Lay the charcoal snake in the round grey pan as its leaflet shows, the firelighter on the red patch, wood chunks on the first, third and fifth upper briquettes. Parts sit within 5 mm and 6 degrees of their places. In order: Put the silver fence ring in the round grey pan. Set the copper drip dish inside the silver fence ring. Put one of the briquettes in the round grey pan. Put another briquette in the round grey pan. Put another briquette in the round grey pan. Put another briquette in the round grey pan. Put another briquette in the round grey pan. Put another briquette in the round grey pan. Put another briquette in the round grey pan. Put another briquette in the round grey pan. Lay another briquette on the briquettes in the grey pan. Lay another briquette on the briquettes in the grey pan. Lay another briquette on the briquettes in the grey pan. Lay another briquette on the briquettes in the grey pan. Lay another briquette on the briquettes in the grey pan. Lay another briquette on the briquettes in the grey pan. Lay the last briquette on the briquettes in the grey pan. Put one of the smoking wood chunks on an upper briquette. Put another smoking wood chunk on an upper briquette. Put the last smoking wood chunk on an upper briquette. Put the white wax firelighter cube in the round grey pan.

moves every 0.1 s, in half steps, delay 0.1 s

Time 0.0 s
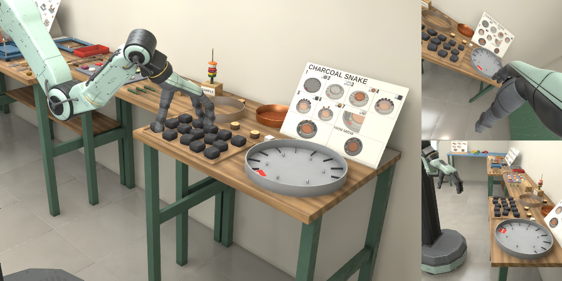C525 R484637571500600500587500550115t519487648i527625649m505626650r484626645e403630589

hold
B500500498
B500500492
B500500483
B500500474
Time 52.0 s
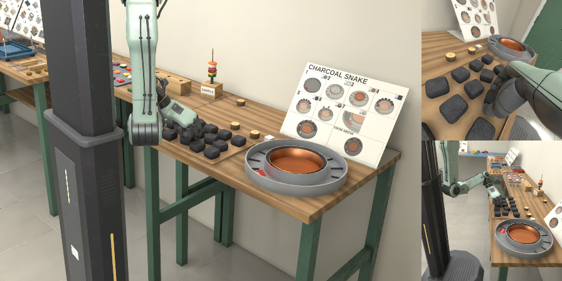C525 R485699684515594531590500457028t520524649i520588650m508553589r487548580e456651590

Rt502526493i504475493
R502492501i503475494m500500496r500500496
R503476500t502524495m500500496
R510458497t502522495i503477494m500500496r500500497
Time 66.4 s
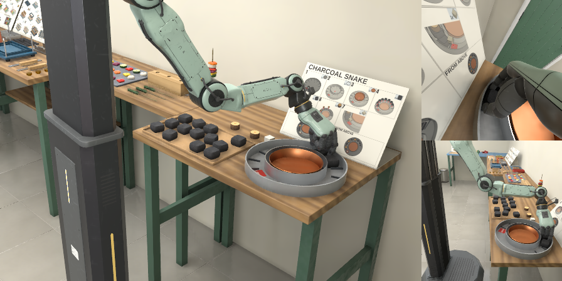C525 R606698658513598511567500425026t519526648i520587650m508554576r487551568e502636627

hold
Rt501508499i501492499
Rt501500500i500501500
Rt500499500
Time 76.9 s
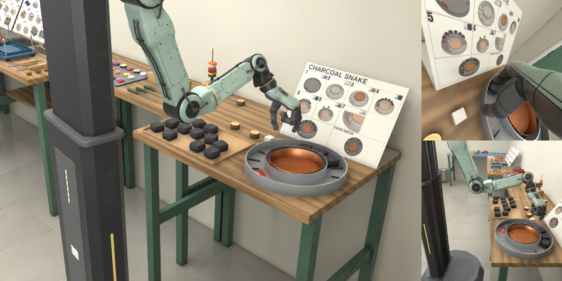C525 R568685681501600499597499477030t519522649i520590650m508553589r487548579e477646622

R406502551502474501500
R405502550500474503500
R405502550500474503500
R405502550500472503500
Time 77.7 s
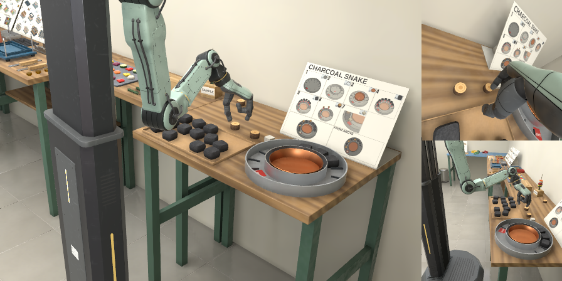C525 R529686701501600499599499515030t519522649i520590650m508552590r487548580e464649617

R405502550502476501500
R405502550500476503500
R409502548499480502500
R420504543500484503500
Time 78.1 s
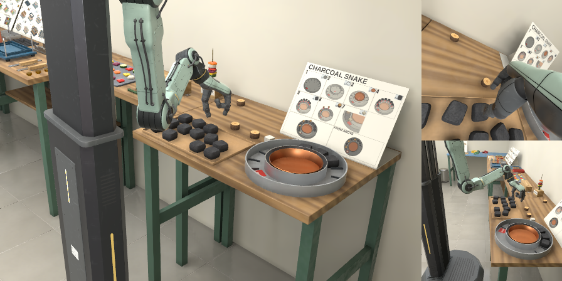C525 R508686712501600500594499533030t519522649i520590650m508552590r487548580e460650617

R433508538500486503500
R453514528502490501500
R472516514
R486514505
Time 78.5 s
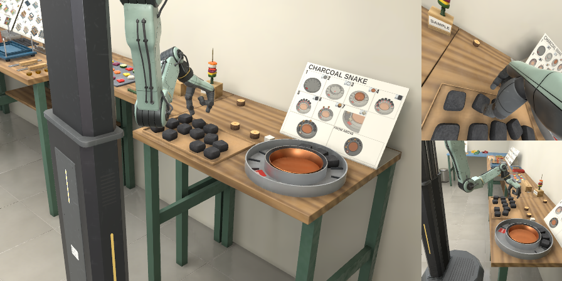C525 R492688721501600500591499542030t519522649i520590650m508552590r487548580e457649620

R496506502
hold
hold
hold
R500516503499500502500t500497500i499503500
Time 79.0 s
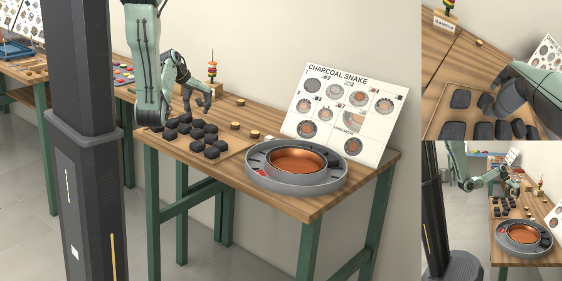C525 R491690721501600500591499542030t519522649i520590650m508552590r487548580e457649620

R502530504
R502534504i500502500
R500532500
R500526500
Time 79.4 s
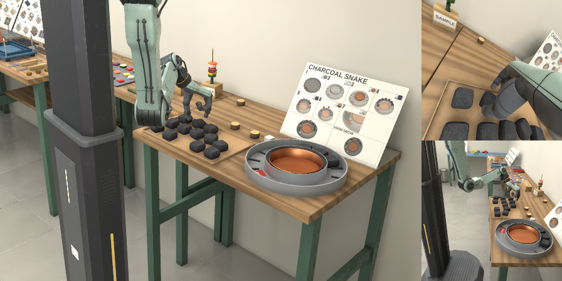C525 R492695722500600499591500542033t519520649i519593650m508552590r487548580e457649620

R501518498
hold
R498502499
hold
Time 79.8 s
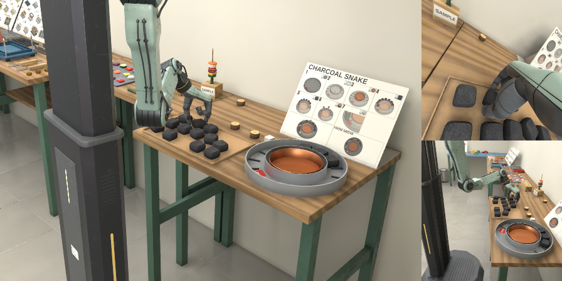C525 R492699722500600500591500542034t519520649i520592650m508552590r487548580e457649620

R500500500
Rt501503500i500497500
Rt501506500i500494500
Rt500506500
Ri500495500
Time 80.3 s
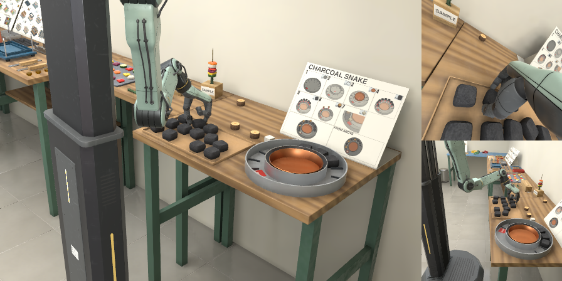C525 R492699722500600500591500542028t520523649i520589650m508552590r487548580e457649620

Rt500504499i500494499
Rt501514497i502484496m500500497r500501497
R500496500t502523495i504476494m500499496r500500496
R503482500t502522495i503478495
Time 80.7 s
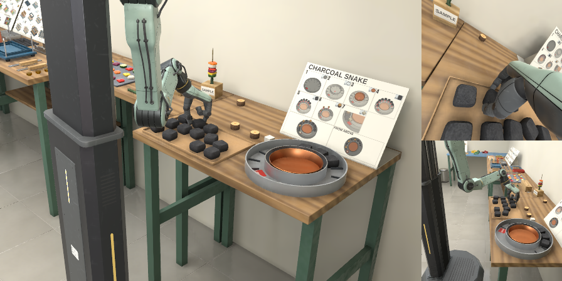C525 R492699722500600500591500542026t520524648i520586650m508552588r487549578e457649620

R507468497t502523495m500500496r500500497
R525458493500502500500t502521495i502480495m500500496r500500497
R545454486500504500500t501520496i502481496m500500496r500500497
R569462476500506500500t501518496i502482496m500500496r500501497
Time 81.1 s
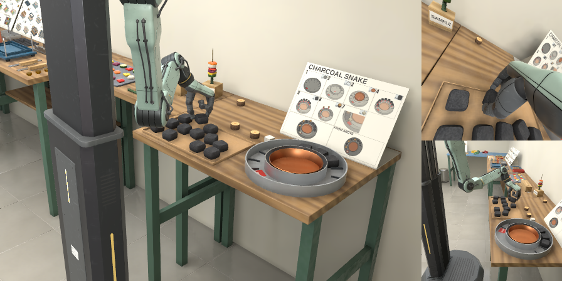C525 R495691721500600500591500541025t520525648i520586650m508552583r487549574e458649620

R588476467500508500500t501517497i502483496m500500496r500501497
R599486463500512500500t501516497i502484497m500500496r500501497
R599494458500514500500t501515497i502485497m500501497r500501497
R599498455498514499500
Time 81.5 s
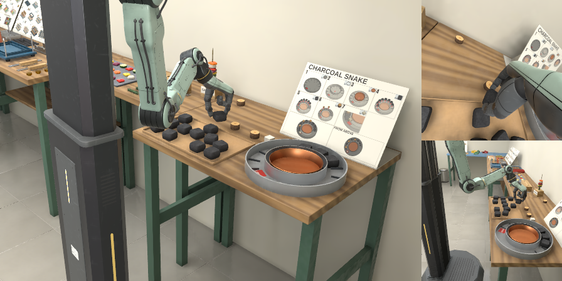C525 R518687712499600500594501533025t520525648i519586650m508552578r487550569e463649619

R598500450500514497500t501514498i502486497m500502499r500501498
R596500449500514497500t501513498m500502499r500502499
R594500445500514497500m500501499
R593498444500514497500i502487498
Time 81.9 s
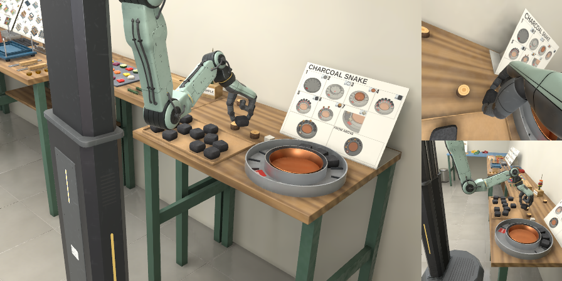C525 R539687700499600500597501523027t520524649i520586650m508554576r487552568e467649618

R591498440500514500500
R590500437500514500500
R587500435500514497500
R582500434500512497500t501512498i502488498
